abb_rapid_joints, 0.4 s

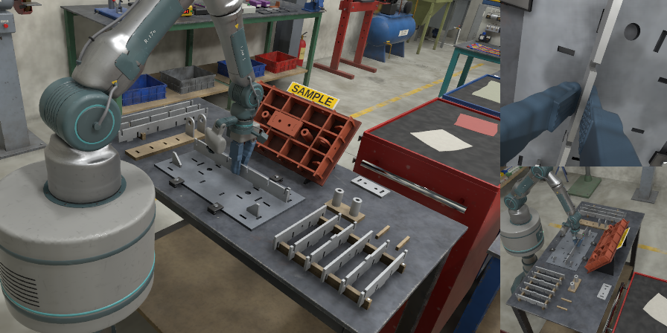R joints 17 39 116 0 25 -92, 489 -143 34, -1 0 -100, -97 26 1, 6. Torso joints 255. Base. Camera -545 -656 692, 80 36 -49, 47 -88 12
MoveAbsJ [17.2,38.9,116.4,-0.2,24.9,-92.3], vmax, fine, tool0;
g_MoveTo 5.5;
Set_torso [254.7];
Set_base [0.0,0.0,0.0];

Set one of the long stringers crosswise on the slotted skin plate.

MoveAbsJ [17.2,38.6,116.8,-0.1,24.0,-92.3], vmax, fine, tool0;
g_MoveTo 0.0;
Set_base [0.1,0.2,0.0];
